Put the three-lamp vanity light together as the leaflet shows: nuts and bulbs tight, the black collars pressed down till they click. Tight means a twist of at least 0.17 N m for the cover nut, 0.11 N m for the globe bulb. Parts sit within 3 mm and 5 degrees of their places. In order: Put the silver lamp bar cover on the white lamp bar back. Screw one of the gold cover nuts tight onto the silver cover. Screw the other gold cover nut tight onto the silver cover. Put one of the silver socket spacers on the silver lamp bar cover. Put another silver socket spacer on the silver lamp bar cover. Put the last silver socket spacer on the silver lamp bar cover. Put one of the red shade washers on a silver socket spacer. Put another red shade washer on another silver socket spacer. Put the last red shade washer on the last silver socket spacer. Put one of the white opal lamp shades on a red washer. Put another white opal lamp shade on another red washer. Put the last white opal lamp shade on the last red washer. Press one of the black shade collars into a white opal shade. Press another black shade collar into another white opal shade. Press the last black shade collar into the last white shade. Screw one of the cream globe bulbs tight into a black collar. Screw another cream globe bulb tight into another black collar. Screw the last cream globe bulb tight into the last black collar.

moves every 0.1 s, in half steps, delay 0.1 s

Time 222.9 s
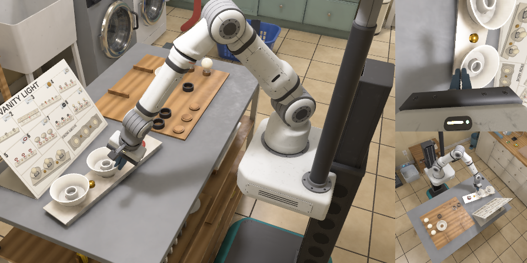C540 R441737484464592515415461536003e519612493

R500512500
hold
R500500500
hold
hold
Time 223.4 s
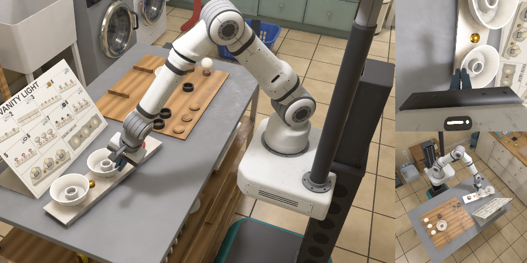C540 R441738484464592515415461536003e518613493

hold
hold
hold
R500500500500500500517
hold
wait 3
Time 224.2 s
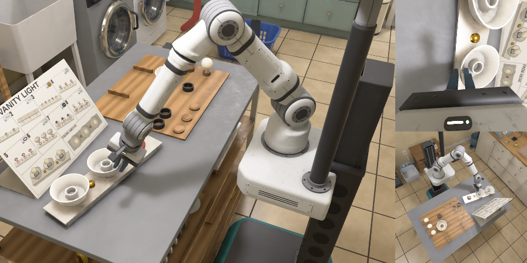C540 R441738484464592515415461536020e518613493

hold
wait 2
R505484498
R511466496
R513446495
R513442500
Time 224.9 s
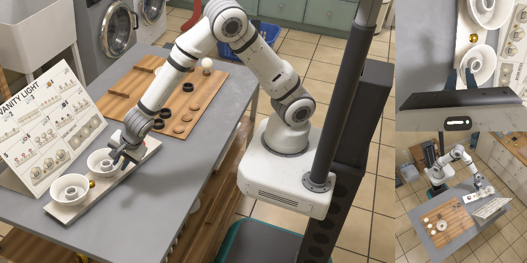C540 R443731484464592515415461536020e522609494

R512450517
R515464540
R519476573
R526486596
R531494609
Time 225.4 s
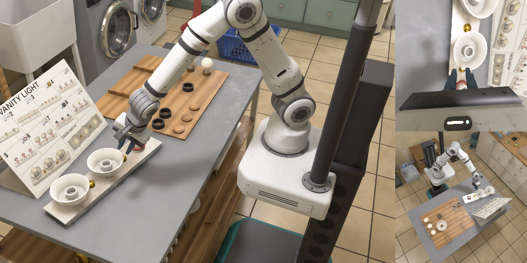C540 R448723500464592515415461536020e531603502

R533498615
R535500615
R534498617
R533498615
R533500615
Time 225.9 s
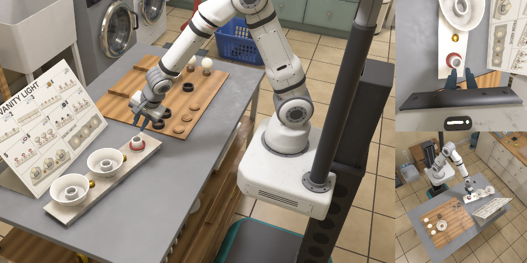C540 R456723529464592514415461536020e537599514

R535500615
R534498617
R532498616
R533500615
R532500616
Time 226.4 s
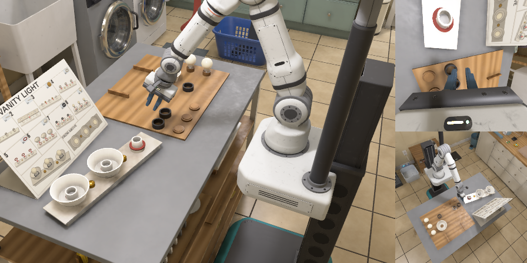C540 R464723555463592515416461536020e541598526

R534500617
R534500617
R535500615
R535500615501498498500
R533500615
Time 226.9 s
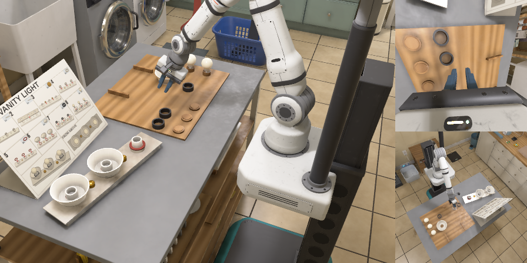C540 R472723585464592515415461536020e543600540

R533500615
R535502615
R535500615
R535502615
R533510615
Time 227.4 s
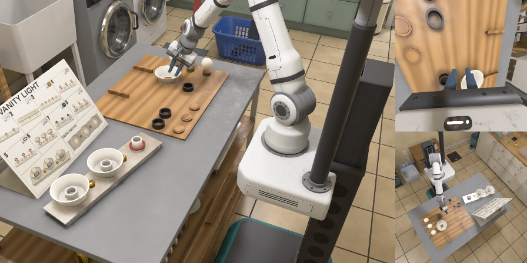C540 R481724614464592515415461536020e545606554

R531522609
R526544591
R520560567
R512560536
R504548515
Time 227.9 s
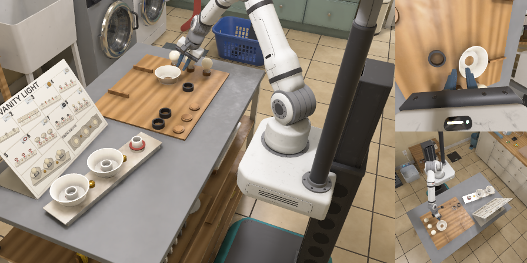C540 R487735635464592514415461536020e544616570

R501526503
hold
hold
hold
hold
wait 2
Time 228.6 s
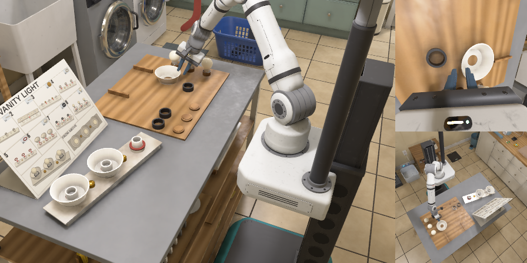C540 R487738635464592515415461536020e543618572

R492512503
R486524507
R484530506
R487528505
R489526504
R491526505
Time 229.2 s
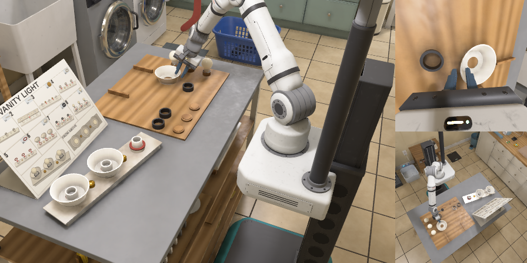C540 R483745636464592515415461535020e539623575

R495516502
R497506501
hold
R500500500499500502480
hold
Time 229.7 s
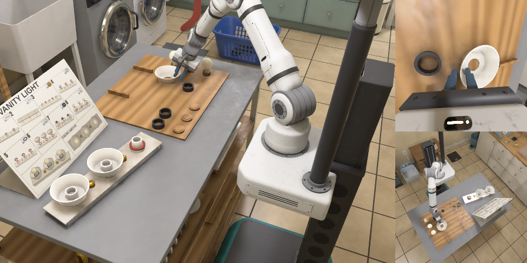C540 R482747637464592515415461536020e538625576

hold
hold
hold
hold
hold
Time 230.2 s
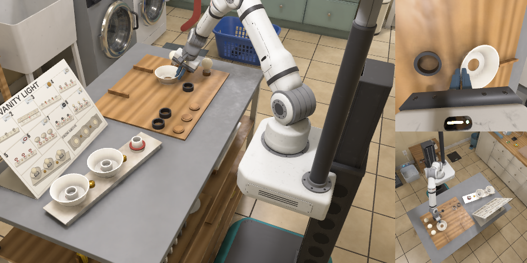C540 R482747637463592515415461536003e539625576

hold
R502482501
R502462501
R502434501
R500418500
R500412500
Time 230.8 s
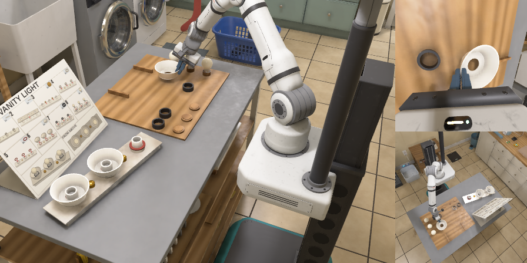C540 R483735637463592515415461536003e542619572

R501420498
R499442493500502500500
R497466483
R492484461500502500500
R488490437500504500500
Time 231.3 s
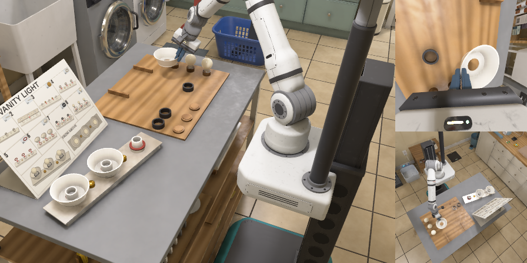C540 R482722632464592515416461537003e545612564

R482494410500506500500
R481496394500506500500
R480498387500506500500
R481498385500506500500
R481500385498506499500
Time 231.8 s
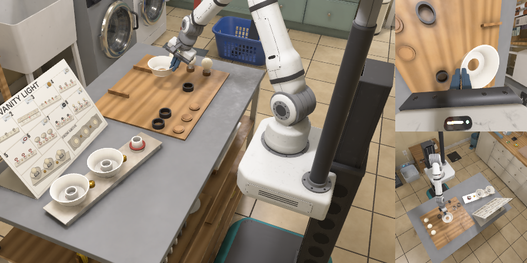C540 R477722607465592518418460541003e544604549

R481500385498506499500
R480498387500506500500
R480498387500506500500
R480498387500506500500
R480500387498506499500
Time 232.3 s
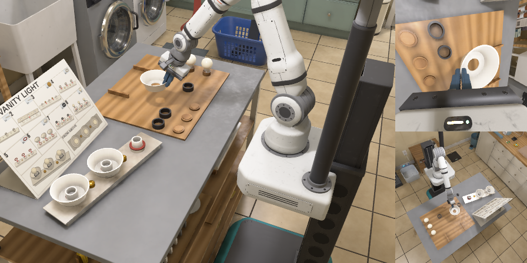C540 R472722578466592520420461546003e544599534

R480498387499506502500
R481498385499506502500
R481498385500506500500
R481500385498508499500
R478502386497508501500
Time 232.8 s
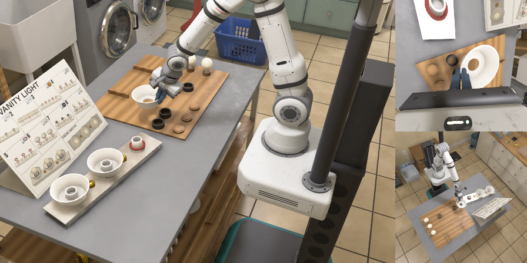C540 R467721549467592521423461550003e544596522

R480500387499508502500
R481502385500506500500
R480504387500506500500
R480514396497506501500
R484524411497506501500
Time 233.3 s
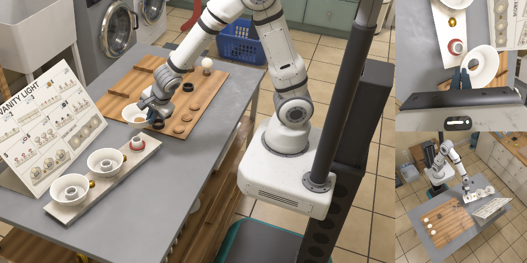C540 R462723518468592523426461555003e540598510

R490532440498506499500
R496534467500504500500
R499522488
hold
hold
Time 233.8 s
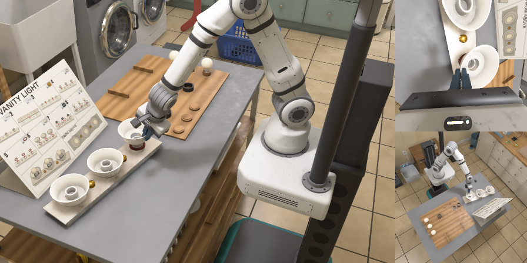C540 R461729512469592524427461557003e534601506

hold
R500500500
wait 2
R500502500
R502506501
R502510501
R502512501
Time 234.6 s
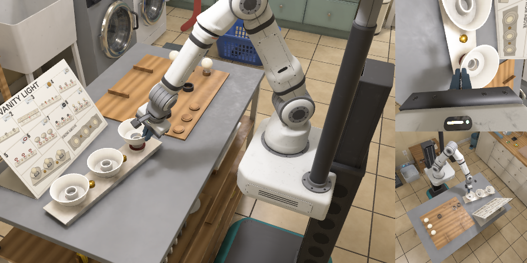C540 R461730512469592524427461556003e533601506

R500512500
R500510500
R500510500
R500510500
R500512500
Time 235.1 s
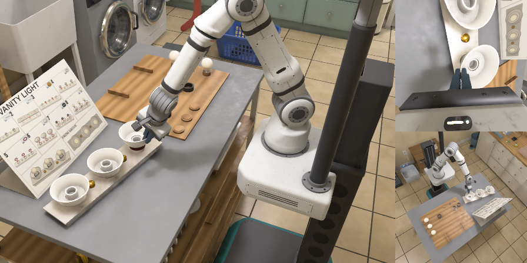C540 R461733512469592524427461556003e531602505

R500512500
R500512500
R500510500
R500510500
R500510500
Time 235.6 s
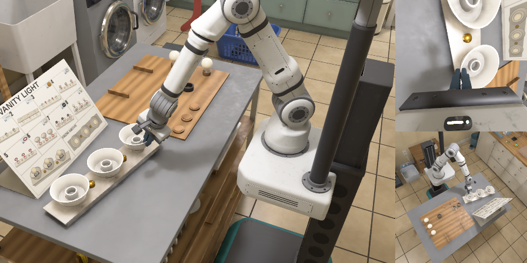C540 R461736512469592524427461557003e528604505

R500512500
R500510500
R500506500
hold
hold
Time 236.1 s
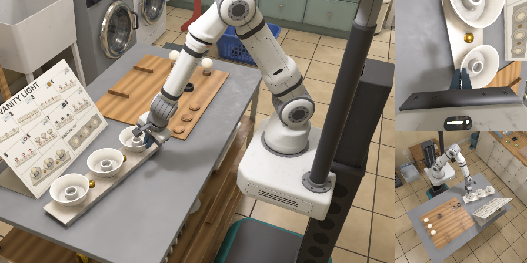C540 R461738512469592524427461557003e527605505

R501502498500500500517
hold
hold
hold
hold
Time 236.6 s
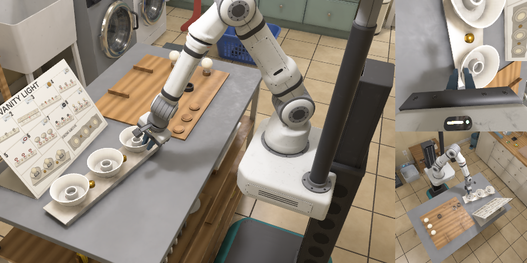C540 R461738512469592524427461557020e527605505

hold
hold
hold
R506482496
R510464493500502500539
R512448493499508497500
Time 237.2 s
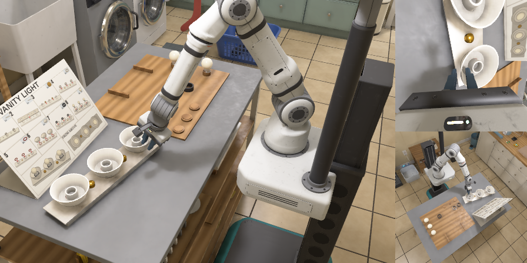C540 R462735511469592524428461557020e530603505

R512444497498516495500
R508452506494522493500
R507466519494526495500
R504480539492530494500
R502486556493536492500
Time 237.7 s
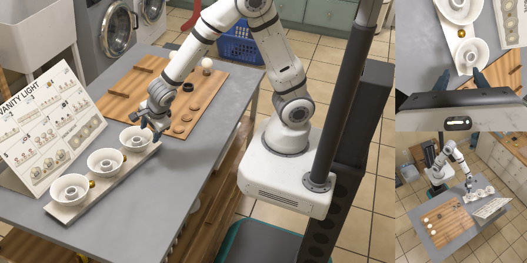C540 R464724516479595525441468574059e537599507

R503490570491538491500
R506494573490538493500
R506498578489540495500
R504500577489540495500
R504502577489540495500
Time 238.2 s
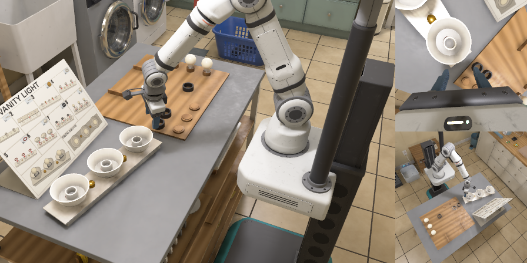C540 R465723535493598520468479592059e535600516

R502502576490538498500
R504508572490538498500
R504514563490540498500
R503522554489540499500
R502528547489538499500
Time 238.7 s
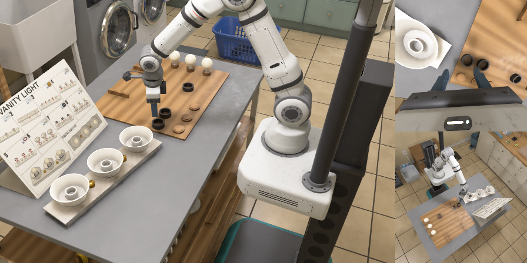C540 R466726550500599512499488599059e530604526

R501538540488538501500
R501546531488538501500
R501552521488538501500
R500550513490534502500
R499542506494526504500
